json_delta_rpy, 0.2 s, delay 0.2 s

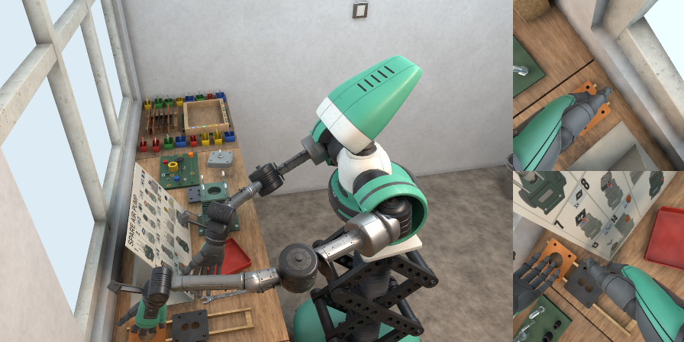R 572 194 119, 22 82 -52, 24 -56 -79, 10, tips 69 88 86, 29 109 120, 6 117 127, -19 110 121, -41 93 104. L 739 198 97, 22 -82 -53, -24 -57 78, 10, tips 69 -88 87, 29 -110 120, 5 -116 127, -18 -109 121, -41 -93 105. Base. Camera 515 1021 1057, -11 -82 -56, -99 16 -4

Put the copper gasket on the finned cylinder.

{"left": {"position": {"x": -7.8, "y": 0.0, "z": -4.4}, "grip": 0.10}}
